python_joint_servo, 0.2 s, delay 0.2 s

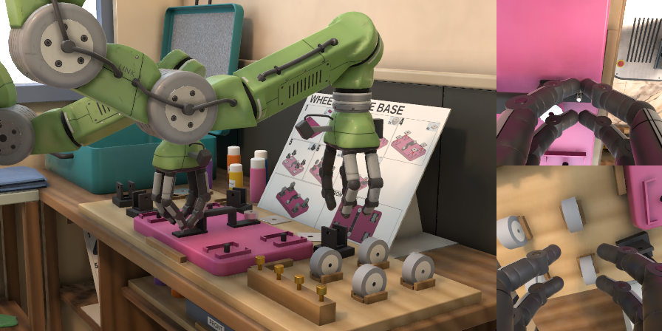R joints 4 8 42 62 121 146 41, 552 -233 135, 0 0 -100, 24 97 0, 34, tips 18 -25 147, 18 25 147, -18 25 147, -18 -25 146. L joints -29 -5 17 103 114 154 145, 388 30 75, 0 1 -100, -100 -3 0, 0, tips 19 7 147, 18 -6 147, -18 -8 147, -18 7 147. Torso joints 768. Base. Camera -167 -1060 404, 53 83 -19, 84 -54 0
right.servo_j([0.073, 0.131, 0.740, 1.083, 2.118, 2.549, 0.721])
right.gripper.move(0.034)
right.move_thumb(0.018, -0.025, 0.147)
right.move_index(0.018, 0.025, 0.147)
right.move_middle(-0.018, 0.025, 0.147)
right.move_ring(-0.018, -0.025, 0.146)
left.servo_j([-0.505, -0.084, 0.300, 1.794, 1.994, 2.692, 2.529])
left.gripper.move(0.000)
left.move_thumb(0.019, 0.007, 0.147)
left.move_index(0.018, -0.006, 0.147)
left.move_middle(-0.018, -0.008, 0.147)
left.move_ring(-0.018, 0.007, 0.147)
torso.move(0.768)
base.move(0.000, 0.000, 0.000)

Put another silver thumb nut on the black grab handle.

right.move_thumb(0.019, -0.025, 0.147)
right.move_index(0.018, 0.025, 0.146)
right.move_middle(-0.018, 0.024, 0.147)
left.servo_j([-0.505, -0.103, 0.338, 1.771, 2.004, 2.680, 2.330])
left.move_thumb(0.019, 0.002, 0.145)
left.move_index(0.018, 0.001, 0.144)
left.move_middle(-0.018, 0.000, 0.144)
left.move_ring(-0.018, 0.000, 0.144)
